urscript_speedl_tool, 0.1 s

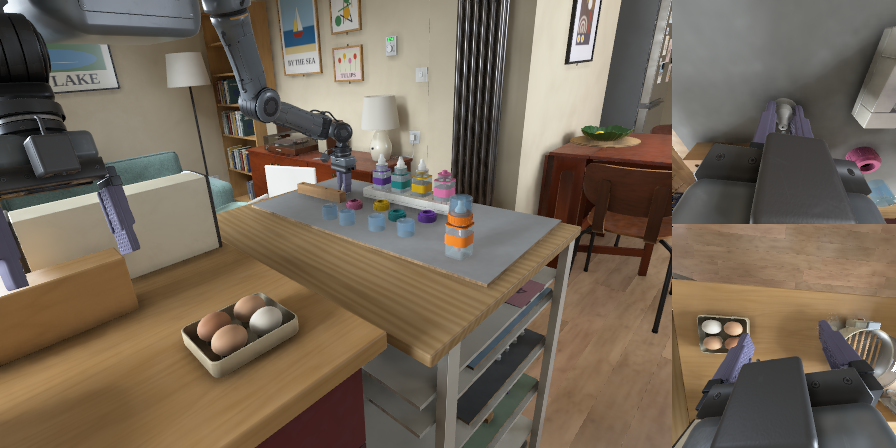R -274 157 351, 23 94 -25, -55 -9 -83, 94. L 3 412 1392, 0 100 0, 55 0 -83, 24. Base. Camera 436, -3 37 93, 100 7 0

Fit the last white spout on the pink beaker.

speedl(in_tool([0.000, 0.000, 0.000, 0.00, 0.00, 0.00]), a=5) # right
rq_move(0) # right
speedl(in_tool([0.000, 0.000, 0.000, 0.00, 0.00, 0.00]), a=5) # left
rq_move(201) # left
set_base([0.000, 0.000, 0.00])
